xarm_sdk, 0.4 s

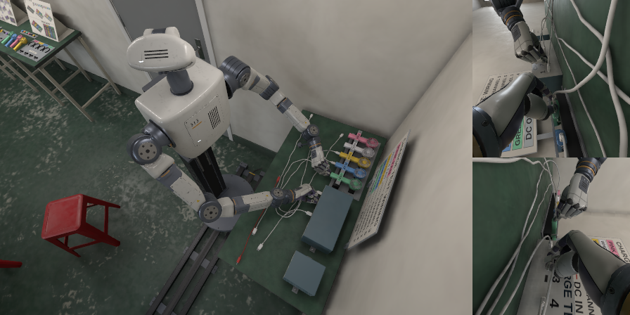R 550 197 49, 78 24 -57, -16 97 18, 2, tips 12 35 124, 17 59 126, 6 45 62, -10 43 55, -22 42 50. L 515 358 51, 84 11 -53, -22 96 -15, 1, tips 14 -36 124, 16 -58 125, 6 -45 62, -10 -44 55, -22 -42 51. Base. Camera 647 -280 1214, -41 30 -86, 73 68 -11
right.set_servo_cartesian([549.8, 197.5, 49.2, 162.2, 52.9, 174.8])
right.set_gripper_position(14)
right.move_thumb(11.9, 35.4, 124.3)
right.move_index(16.7, 59.1, 125.6)
right.move_middle(6.4, 45.0, 62.2)
right.move_ring(-9.8, 43.4, 55.4)
right.move_little(-21.8, 41.8, 50.4)
left.set_servo_cartesian([514.5, 357.5, 51.4, -164.2, 56.5, -153.9])
left.set_gripper_position(9)
left.move_thumb(14.0, -35.8, 124.3)
left.move_index(15.8, -58.2, 124.8)
left.move_middle(6.4, -45.4, 62.1)
left.move_ring(-9.8, -43.6, 55.1)
left.move_little(-21.8, -42.0, 50.5)
base.move(0.0, 0.0, 0.0)

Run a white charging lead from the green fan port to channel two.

right.set_servo_cartesian([554.3, 197.1, 50.1, 162.2, 53.2, 174.8])
right.set_gripper_position(0)
right.move_thumb(18.8, 69.3, 108.4)
right.move_index(22.0, 26.4, 108.7)
right.move_middle(6.4, 45.1, 62.2)
right.move_ring(-10.0, 43.2, 55.5)
right.move_little(-21.2, 41.4, 50.7)
left.set_servo_cartesian([515.9, 357.9, 49.4, -164.2, 56.4, -153.9])
left.set_gripper_position(0)
left.move_thumb(17.0, -51.9, 119.0)
left.move_index(17.9, -44.8, 119.6)
left.move_middle(6.4, -45.0, 62.4)
left.move_ring(-10.0, -43.4, 55.2)
left.move_little(-21.1, -41.1, 51.4)
base.move(0.0, 0.1, 0.0)
